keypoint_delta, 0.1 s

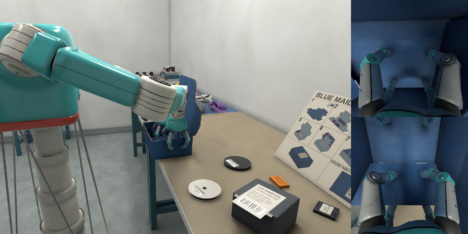R 0 379 863, -4 99 13, 88 10 -47, 55, tips 0 -38 122, 38 0 122, 0 30 121, -30 0 121. L -52 415 1015, 0 100 0, -87 1 50, 86, tips 0 50 123, 50 0 123, 0 -50 123, -50 0 123. Base. Camera 1229, 0 29 96, 100 0 0

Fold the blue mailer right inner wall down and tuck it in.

R497514517554510445458496496t500523492i464500485m500469484r531500484 L499511500502500499495502504t500500500i498500502m500500500r505500501 B500500500
